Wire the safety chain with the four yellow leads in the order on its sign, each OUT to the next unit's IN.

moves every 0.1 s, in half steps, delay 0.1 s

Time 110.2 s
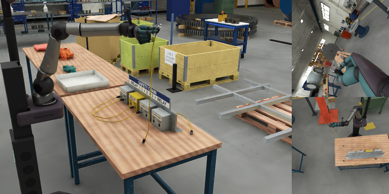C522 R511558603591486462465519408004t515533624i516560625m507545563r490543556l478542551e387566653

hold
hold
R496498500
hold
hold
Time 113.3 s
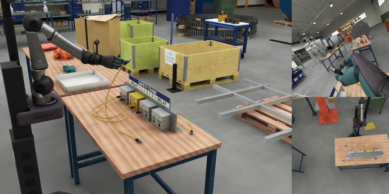C522 R469620685589534530540474412004t516534624i516560626m507545562r490543556l478542551e348558663

R491642551481480532500e605508497
R493644551483482531500
R498644546488484527500
R506648539493490525500
R512650534497494523500
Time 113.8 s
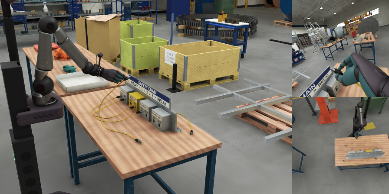C522 R467648695577554535555474421004t516534624i515560626m507545562r490543556l478542551e368560663

R519652529500500522500
R522654526501502519500
R522654526503502518500
R521654524503502518500
R522652526503502518500
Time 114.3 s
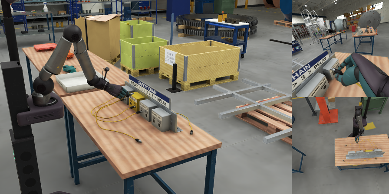C522 R471678701568563536558482421004t516534624i515560626m507545562r490543556l478542551e399572667

R524650525502504521500e614612528
R531644528503504523500
R538636529503504523500t501510497i502489496
R546616531503504523500t500512496i502487495
R549594529503504523500t501514496i503485495
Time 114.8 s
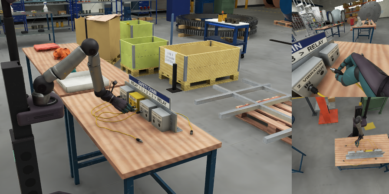C522 R477706706560571536558491419004t516534624i516560626m507545562r490543556l478542551e420592672

R545566524504504520500t501516494i503484494
R536542519503502516500t502518493i503483493
R525526513t502519493i503481492
R517514508501500508500
R510510504t501512496i501487495
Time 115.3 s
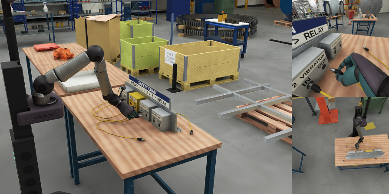C522 R484718711553577536557499418002t515535624i517559625m507545562r490543556l478542551e427602675

Rt501507498i499492497
R503502501t502507498
hold
Ri501492498
hold
